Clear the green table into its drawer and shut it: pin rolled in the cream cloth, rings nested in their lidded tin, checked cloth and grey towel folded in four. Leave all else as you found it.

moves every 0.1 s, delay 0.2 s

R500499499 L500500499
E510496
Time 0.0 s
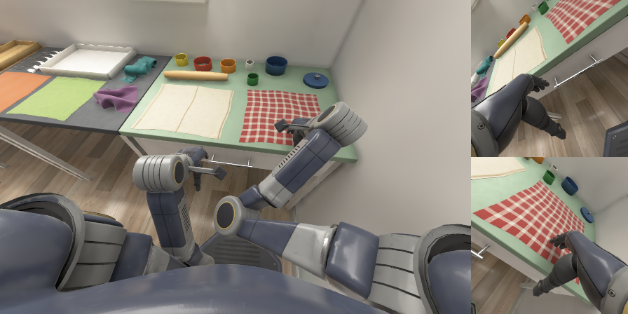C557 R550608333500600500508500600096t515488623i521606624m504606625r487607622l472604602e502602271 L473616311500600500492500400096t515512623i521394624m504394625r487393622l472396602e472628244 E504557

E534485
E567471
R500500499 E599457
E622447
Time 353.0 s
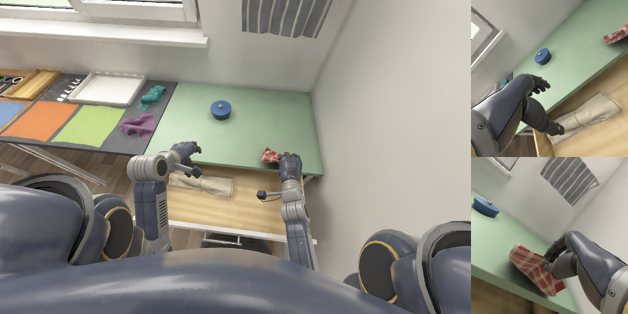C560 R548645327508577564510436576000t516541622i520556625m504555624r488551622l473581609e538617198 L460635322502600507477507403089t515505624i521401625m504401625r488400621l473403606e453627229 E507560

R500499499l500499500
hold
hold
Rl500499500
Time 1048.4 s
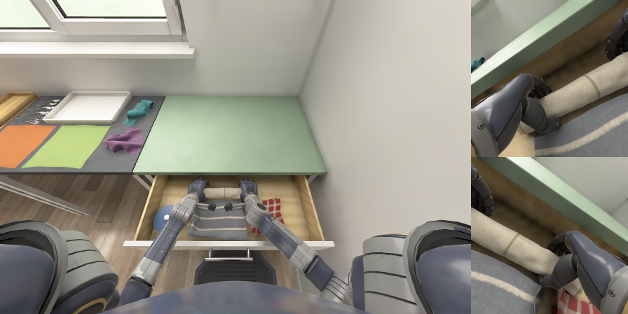C554 R509687330485596524501476597060t515509624i521584625m504584625r487584621l472587609e569630234 L464687330515596524499524403062t515493624i521416625m504416625r488416621l472413609e432627220 E500554

R500499499 L501499499
Rt500501500
hold
Lt501499499
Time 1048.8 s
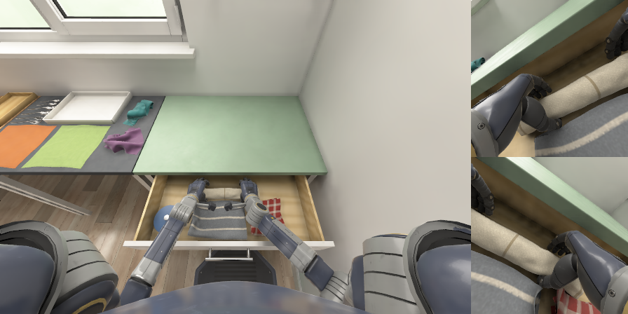C554 R509686330485596524501476597062t515508624i521585625m504585625r487586621l472588609e569630235 L464686330515596524499524403063t514493625i521415625m504415625r488414621l472412609e432627220 E500554

hold
R500499499
R500497498 L500497499
R500496498 L500496498
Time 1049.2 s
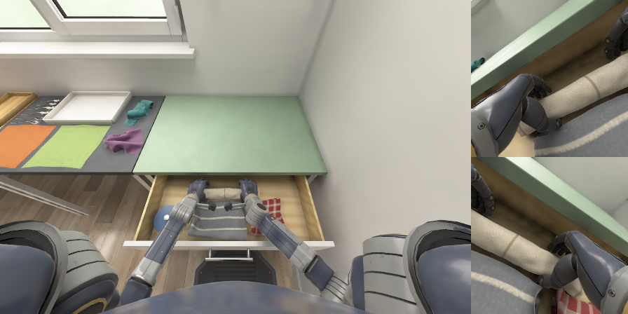C554 R509686330485596524501476597062t515508624i521585625m504585625r487586621l472588609e569630234 L464687330515596524499524403062t515492624i521415625m504415625r488414621l472412609e432627220 E500554

R500495497 L500496498
R500494497 L500496498
R500494497 L500495497
R500494497 L500495497
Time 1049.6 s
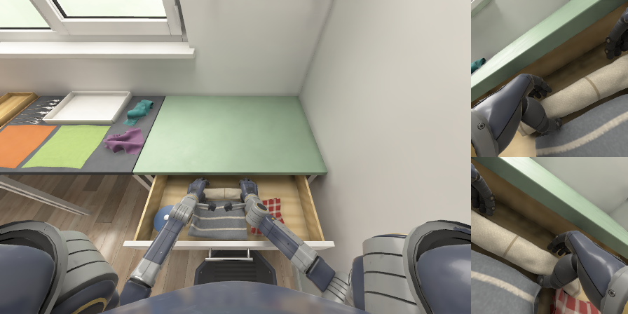C554 R509684329485596524501476597062t515508624i521585625m504585625r487586621l472588609e570630234 L464685330515596524499524403062t515492624i521415625m504415625r488414621l472412609e432627219 E500554

R500493496501500500500 L500494496
R500493495 L500494496
R501493495 L500493496501500499500
R501492495501500500500 L500494496
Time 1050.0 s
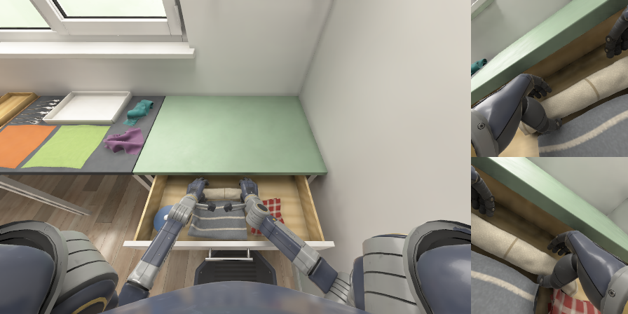C554 R509682328485596525501475597062t515508624i521585625m504585625r487586621l472588609e572630234 L464683329515596524499524403062t515492624i521415625m504415625r488414621l472412609e431626218 E500554

R500491495 L500493495
R500490494 L500493495501501500500
R501489493501501499500 L500492495
R501487493 L500491495501500501500
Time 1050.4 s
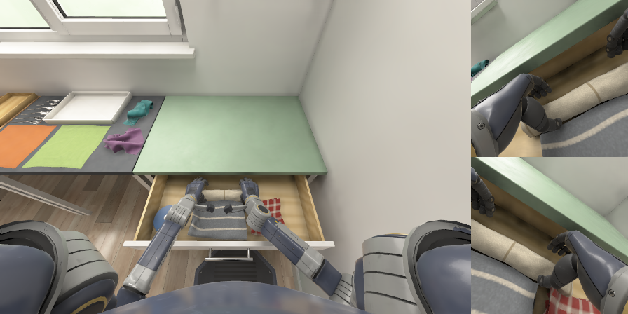C554 R509679326485595525501474597062t515508624i521585625m504585625r487586621l472588609e573629233 L464680327516595525499525403062t515492624i521415625m504415625r488414621l472412609e430625216 E500554

R501486493501500499500 L499490494501501501500
R501485493500500499500 L498488494501501501500
R501484494500500498500 L498488493500501501500
R502483495501501498500e506499502 L498488493500502501500
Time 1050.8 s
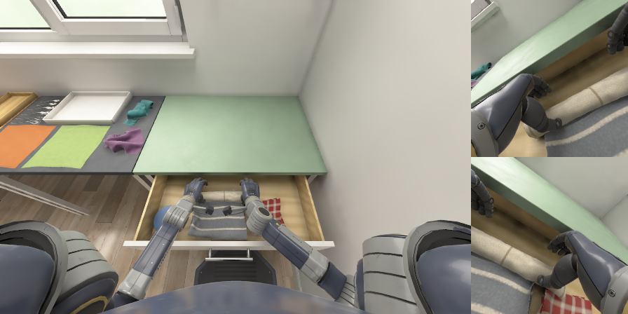C554 R509672323487595527501473596062t515508624i521585625m504585625r487586621l472588609e576628232 L463676325515595526498527404062t515492624i521415625m504415625r488414621l472412609e428623213 E500554

R504481496501501498500 L498488493501502501500
R505479497501501498500 L497488494501501501500
R506476499501502498500 L496488494500501501500
R506475500501502497500 L495489494500501502500t500499500i500501500r500501500l500501500
